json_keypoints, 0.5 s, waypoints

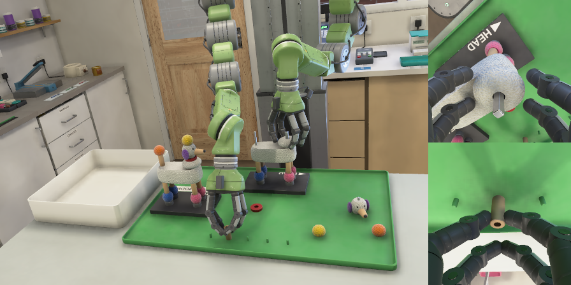R 721 -53 48, 44 0 -90, 1 100 0, 10, tips 19 -14 146, 18 11 146, -18 7 146, -18 -4 146. L 433 67 159, 6 -6 -100, 65 76 0, 53, tips 18 34 147, 18 -35 146, -18 -35 146, -18 35 146. Base. Camera 1502 264 647, -85 -34 -40, -31 94 -15
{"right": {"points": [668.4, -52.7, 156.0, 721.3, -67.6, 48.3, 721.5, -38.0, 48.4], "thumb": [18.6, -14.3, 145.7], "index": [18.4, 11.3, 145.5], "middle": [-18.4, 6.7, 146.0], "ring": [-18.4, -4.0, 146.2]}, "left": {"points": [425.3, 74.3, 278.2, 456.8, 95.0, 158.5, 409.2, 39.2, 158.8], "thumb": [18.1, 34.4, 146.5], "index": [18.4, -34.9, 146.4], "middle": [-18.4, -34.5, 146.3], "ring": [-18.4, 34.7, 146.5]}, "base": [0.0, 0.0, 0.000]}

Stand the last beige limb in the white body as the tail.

{"right": {"points": [651.5, -51.0, 231.4, 704.5, -61.2, 123.7, 704.6, -41.2, 123.7], "thumb": [18.6, -3.7, 141.3], "index": [18.4, -3.5, 138.4], "middle": [-18.4, -8.7, 138.1], "ring": [-18.4, 13.2, 137.3]}, "left": {"points": [447.4, 98.4, 330.5, 476.3, 113.7, 210.8, 433.5, 67.9, 211.1], "thumb": [18.1, 29.4, 146.5], "index": [18.4, -28.9, 146.4], "middle": [-18.4, -29.5, 146.3], "ring": [-18.4, 28.7, 146.5]}, "base": [0.1, 0.0, 0.000]}
